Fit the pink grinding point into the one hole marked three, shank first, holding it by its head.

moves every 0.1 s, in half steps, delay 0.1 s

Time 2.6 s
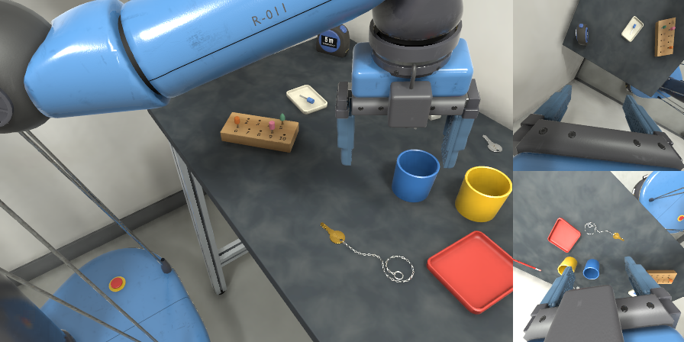C546 R534578329510599507402509519094e450536315 L494550464509600501437506422094e422520429

hold
R498500501499480498500
R498500501495448497500
R498500501491420495500
R497500503489404493500
R497500503489402493500
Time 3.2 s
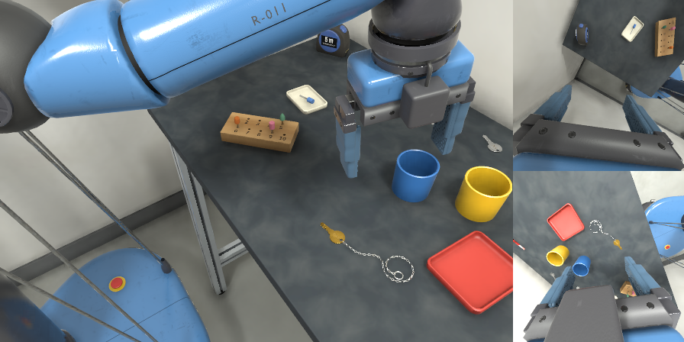C546 R533579329510599507404512473094e450536315 L494550464509600501437506422094e422520429

R497500503491406492500
R495500507492428493500
R489500514496462495500
R479504528499478496500
R469506541499474493485
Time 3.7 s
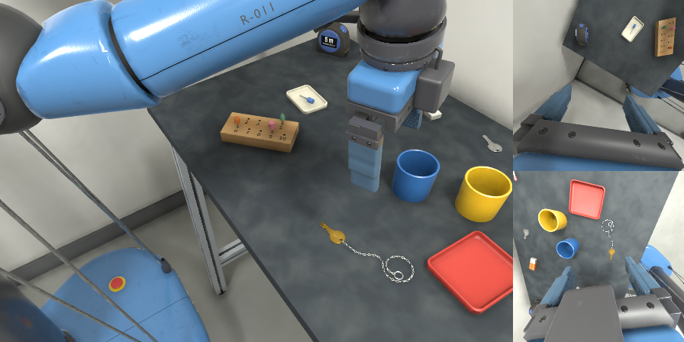C546 R531579332512599508441513420094e448536315 L494550464509600501437506422094e422520429

R462508549500468490500
R457508552500468490470
R457508552500468490500
R459510554498466488465
R459510554498466488500
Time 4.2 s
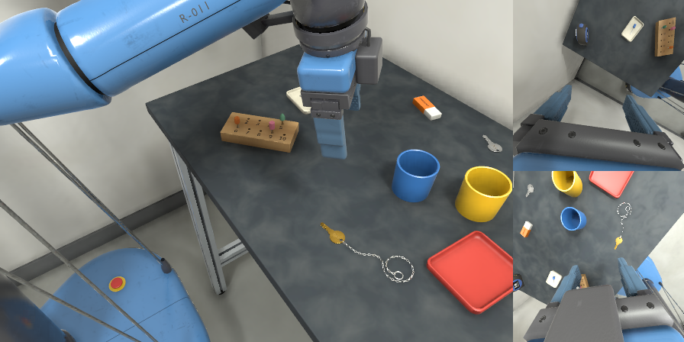C546 R520581346518598511469516406063e436538315 L493550464509600501437506422094e422520429

R459510554498466488479
R460512553497466487500
R460512553496468488485
R461512554496468488500
R461516554496466488500
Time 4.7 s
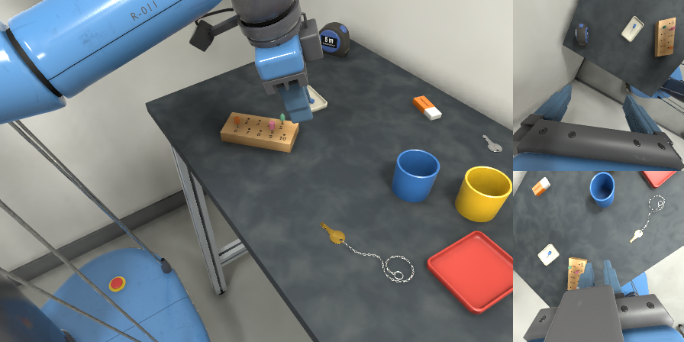C546 R509585361526596514503514401021e427538311 L494550464509600501437506422094e422520429

R461518554496466488500
R463520553494468487500
R466524553494468487500
R470528555494468487500
R479530548494472489500
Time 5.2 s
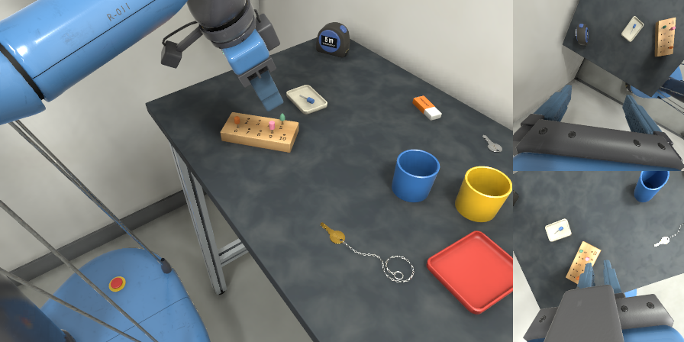C546 R499591377533593518535505407021e425538308 L494550464509600501437506422094e422520429

R489532537495478491500
R496528524498486494500
R499522511
R503512503
hold
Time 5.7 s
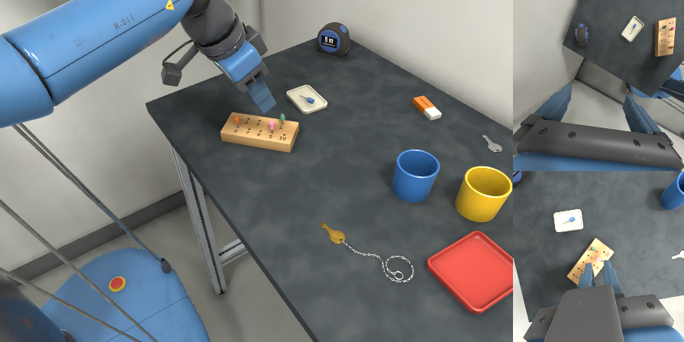C546 R497598384536591520549500413021e427538309 L494550464509600501437506422094e422520429

hold
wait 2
R503504503
R507512505
R512524508
R516534510
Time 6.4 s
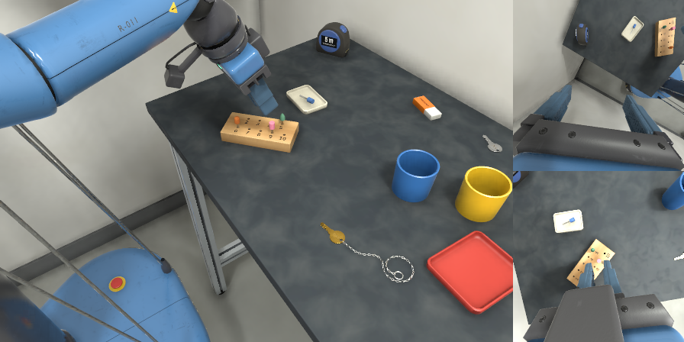C546 R498600385535591520549500413021e428538310 L494550464509600501437506422094e422520429

R511540507
R505538503
R501532502
R500524500 L499498498
R500516500
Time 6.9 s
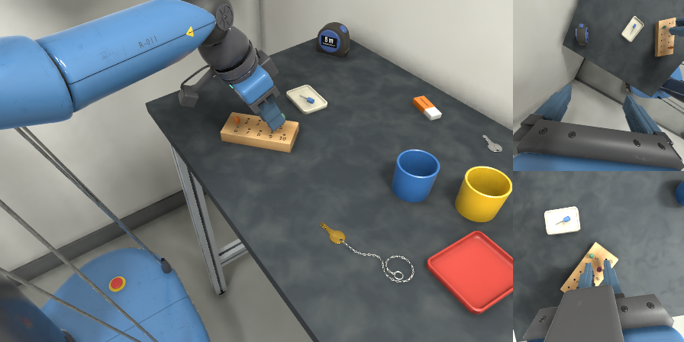C546 R500610386535591520548500413021e431538314 L494550464509600501437506422094e422520429

R500510500
hold
hold
R500500500500498500480
hold
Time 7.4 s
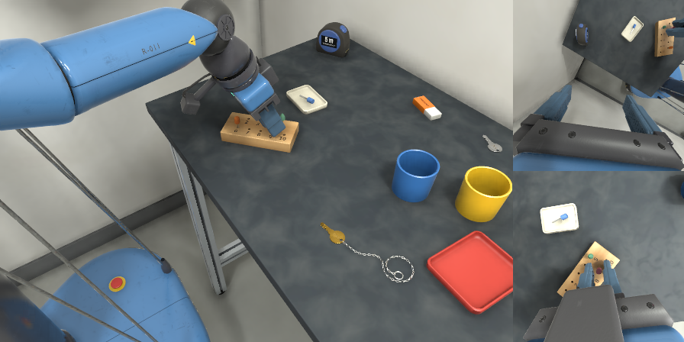C546 R500613386535591520549500413021e431538314 L494550464509600501437506422094e422520429

hold
hold
hold
hold
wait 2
R500492500
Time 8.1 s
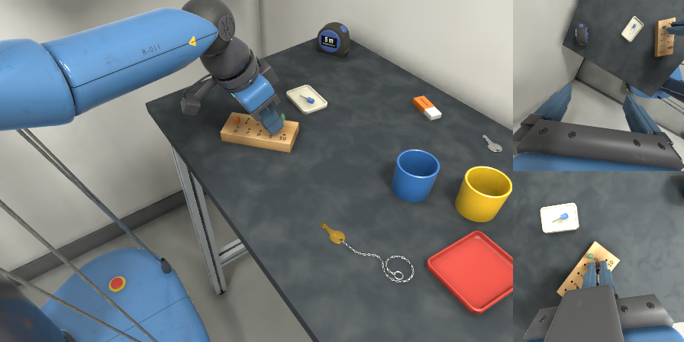C546 R500613386535591520549500413009e431538314 L494550464509600501437506422094e422520429

R500486500
R499480498
R498476501
R493474511
R486478521
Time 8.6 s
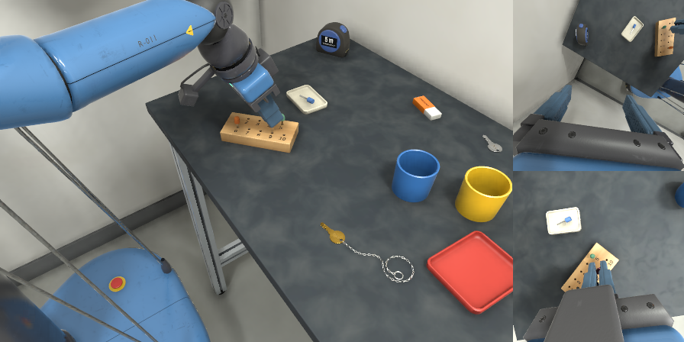C546 R500608387535591520549500413009e431538314 L494550464509600501437506422094e422520429

R483486529
R479496535
R483504529
R487508518
R492508512
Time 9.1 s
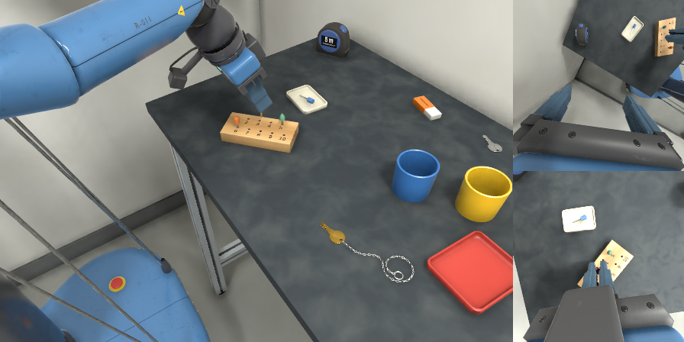C546 R495606394535591520549500413009e432538316 L494550464509600501437506422094e422520429

R497508505
hold
hold
R500500500
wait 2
R499502498
R499506498
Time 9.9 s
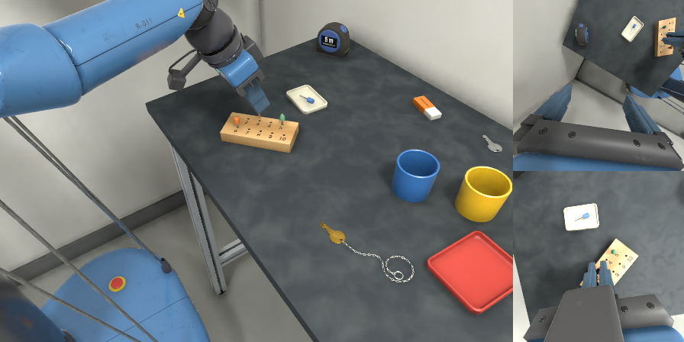C546 R495608396535591520549500413009e433538317 L494550464509600501437506422094e422520429

R499508498
R500506500
R500504500
R500504500
R500504500
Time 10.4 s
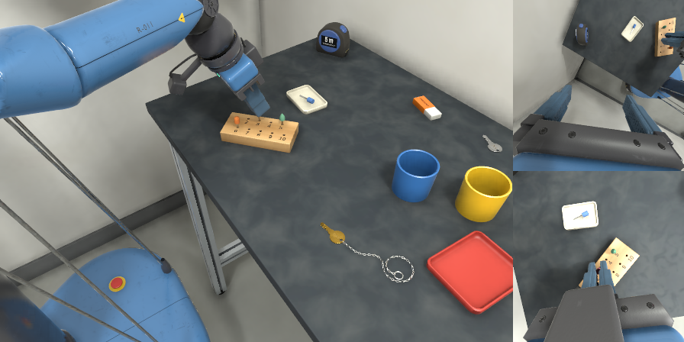C546 R495609395535591520549500413009e433538317 L494550464509600501437506422094e422520429

R500504500
R500504500
hold
hold
hold
R499504498
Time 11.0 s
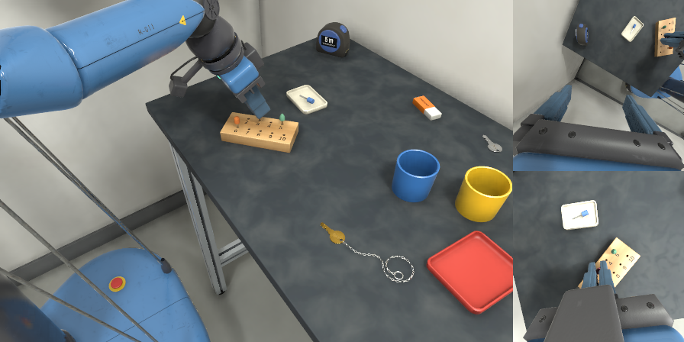C546 R495610396535591520549500413009e433538318 L494550464509600501437506422094e422520429

R499508498
R500510500
R500508500
R500506500
R500504500500500500512
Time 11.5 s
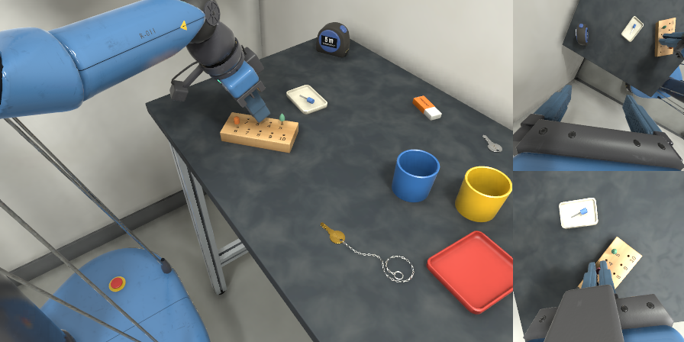C546 R495613395535591520549500413009e433538318 L494550464509600501437506422094e422520429

hold
hold
hold
hold
hold
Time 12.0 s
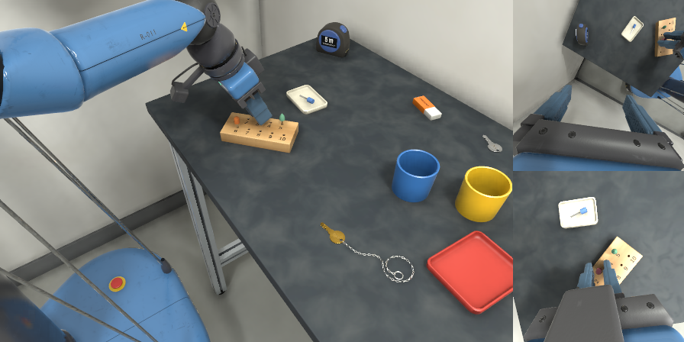C546 R495613395535591520549500413021e433538318 L494550464509600501437506422094e422520429

hold
hold
R499490498
R500480500
R500464500
R496448498500500500540
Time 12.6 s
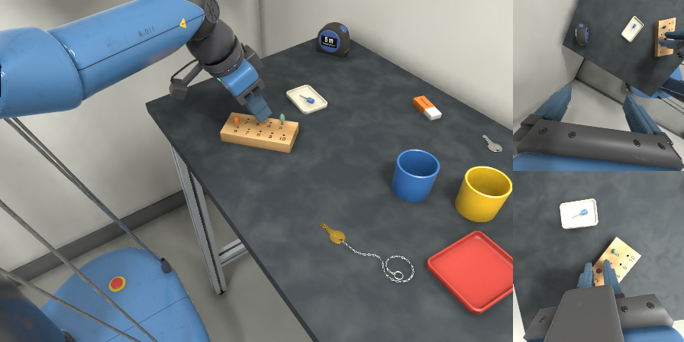C546 R495611395535591520549500413021e433538318 L494550464509600501437506422094e422520429

R488432494500502500540
R481424489500502500540
R479430486500500500540
R480442488500500500540
R485462491500500500537
